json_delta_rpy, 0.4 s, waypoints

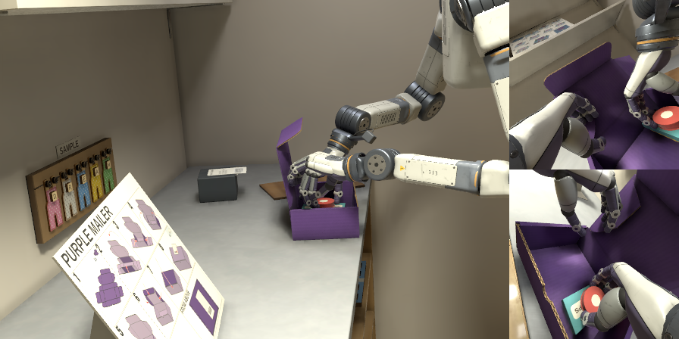R 427 -71 842, 1 1 -100, 81 58 1, 47, tips 15 12 124, 21 72 126, 4 77 125, -12 72 122, -28 90 109. L 454 49 914, 61 -27 -74, -68 30 -67, 39, tips 15 -20 125, 21 -74 126, 4 -74 126, -12 -74 121, -27 -76 109. Base. Camera 248 1558 1335, 21 -95 -23, -98 -19 -8

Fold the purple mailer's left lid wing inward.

{"right": {"position": {"x": -1.3, "y": -2.4, "z": -11.0}, "rotation": {"roll": -0.6, "pitch": 0.4, "yaw": 0.0}, "grip": 0.34, "thumb": {"thumb_x": 0.5, "thumb_y": 19.4, "thumb_z": -2.5}, "index": {"index_x": -1.1, "index_y": -11.0, "index_z": -2.1}, "middle": {"middle_x": -0.6, "middle_y": -2.5, "middle_z": -0.4}, "ring": {"ring_x": -0.4, "ring_y": -2.6, "ring_z": -0.9}, "little": {"little_x": 0.1, "little_y": 0.1, "little_z": 0.1}}, "left": {"position": {"x": -16.9, "y": 20.0, "z": 0.8}, "rotation": {"roll": 2.1, "pitch": 5.3, "yaw": -10.9}, "grip": 0.41, "thumb": {"thumb_x": 0.1, "thumb_y": 0.2, "thumb_z": 0.0}, "index": {"index_x": 0.2, "index_y": -0.4, "index_z": 0.2}, "middle": {"middle_x": 0.0, "middle_y": -2.0, "middle_z": -0.2}, "ring": {"ring_x": -0.1, "ring_y": -0.1, "ring_z": 0.1}, "little": {"little_x": -0.1, "little_y": 0.2, "little_z": 0.0}}}
